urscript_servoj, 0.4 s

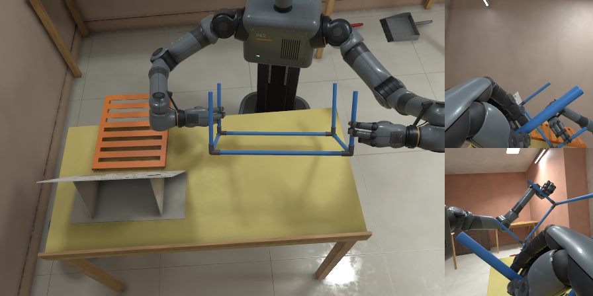R joints 28 60 -8 100 145 -93 -21, 430 -180 922, -65 51 -57, 29 86 43, 7, tips 16 35 123, 25 58 125, 6 58 125, -13 42 57. L joints 52 53 11 72 129 -100 1, 553 273 1112, -40 -77 -50, -59 64 -49, 7, tips 17 -34 123, 24 -58 124, 6 -58 124, -13 -42 56. Torso joints 478. Base. Camera 1215 70 2051, -48 -15 -86, -20 98 -6
servoj([0.4816, 1.0412, -0.1449, 1.7400, 2.5393, -1.6182, -0.3677]) # right
rq_move(236) # right
set_thumb([0.016, 0.035, 0.123]) # right
set_index([0.025, 0.058, 0.125]) # right
set_middle([0.006, 0.058, 0.125]) # right
set_ring([-0.013, 0.042, 0.057]) # right
servoj([0.9066, 0.9190, 0.1874, 1.2553, 2.2521, -1.7397, 0.0099]) # left
rq_move(237) # left
set_thumb([0.017, -0.034, 0.123]) # left
set_index([0.024, -0.058, 0.124]) # left
set_middle([0.006, -0.058, 0.124]) # left
set_ring([-0.013, -0.042, 0.056]) # left
set_torso([0.478])
set_base([0.000, 0.000, 0.0000])

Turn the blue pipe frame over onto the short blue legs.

servoj([0.4872, 1.0262, -0.1205, 1.7423, 2.4875, -1.5970, -0.4647]) # right
rq_move(255) # right
set_thumb([0.021, 0.065, 0.109]) # right
set_index([0.024, 0.043, 0.119]) # right
set_middle([0.006, 0.043, 0.117]) # right
set_ring([-0.013, 0.041, 0.057]) # right
servoj([0.9487, 0.9220, 0.2030, 1.2793, 2.2360, -1.7430, -0.0549]) # left
rq_move(255) # left
set_thumb([0.021, -0.062, 0.110]) # left
set_index([0.023, -0.043, 0.118]) # left
set_middle([0.006, -0.045, 0.117]) # left
set_ring([-0.013, -0.042, 0.057]) # left
set_base([0.000, 0.000, 0.0006])
